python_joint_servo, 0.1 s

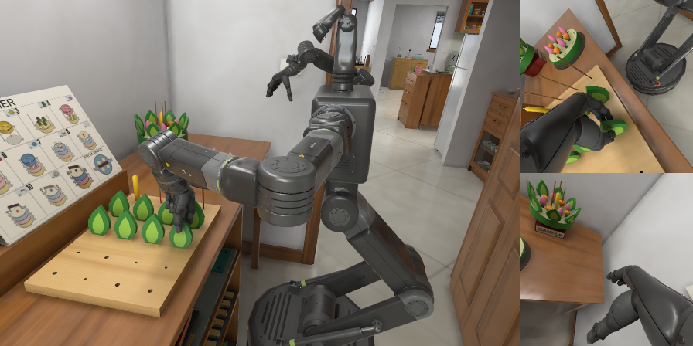R joints 78 109 -37 136 92 -89 52, 282 -411 274, 1 0 -100, 93 -37 0, 96, tips 15 -12 123, 21 106 124, 4 106 125, -13 107 122, -28 104 102. L joints 80 83 -77 107 107 -80 -64, 360 397 78, -3 27 -96, -7 96 28, 14, tips 15 -33 125, 24 -62 126, 6 -62 125, -10 -40 66, -22 -39 60. Torso joints 250. Base. Camera 25 1026 536, 20 -89 -40, -97 -24 5
right.servo_j([1.370, 1.909, -0.642, 2.378, 1.613, -1.548, 0.901])
right.gripper.move(0.096)
right.move_thumb(0.015, -0.012, 0.123)
right.move_index(0.021, 0.106, 0.124)
right.move_middle(0.004, 0.106, 0.125)
right.move_ring(-0.013, 0.107, 0.122)
right.move_little(-0.028, 0.104, 0.102)
left.servo_j([1.403, 1.457, -1.344, 1.869, 1.869, -1.400, -1.118])
left.gripper.move(0.014)
left.move_thumb(0.015, -0.033, 0.125)
left.move_index(0.024, -0.062, 0.126)
left.move_middle(0.006, -0.062, 0.125)
left.move_ring(-0.010, -0.040, 0.066)
left.move_little(-0.022, -0.039, 0.060)
torso.move(0.250)
base.move(0.000, 0.000, 0.000)

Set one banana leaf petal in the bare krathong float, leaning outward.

left.servo_j([1.401, 1.460, -1.345, 1.869, 1.868, -1.397, -1.122])
left.gripper.move(0.005)
left.move_thumb(0.015, -0.039, 0.125)
left.move_index(0.024, -0.057, 0.125)
left.move_middle(0.007, -0.057, 0.125)
left.move_ring(-0.010, -0.041, 0.066)
left.move_little(-0.022, -0.040, 0.059)
